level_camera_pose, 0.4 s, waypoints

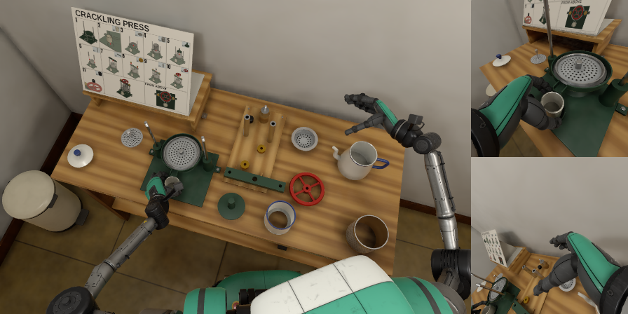R 338 878 515, -90 43 12, 13 -1 99, 96, tips 15 -12 123, 21 106 124, 4 106 125, -13 107 122, -28 104 102. L -225 1150 387, 34 88 34, 69 2 -72, 65, tips 15 -9 125, 23 -89 126, 6 -89 125, -10 -40 65, -22 -39 59. Base. Camera 1202, 0 92 40, 100 0 0
R584720379410543512513499599096t500500500i500500500m500500500r500500500l500500500 L444787347534588534569502428065t500500500i500500500m500500500r500500500l500500500 B500500500

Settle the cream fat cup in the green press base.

L444787347534588534569502427065t500499499i500503500m501504500l500500501
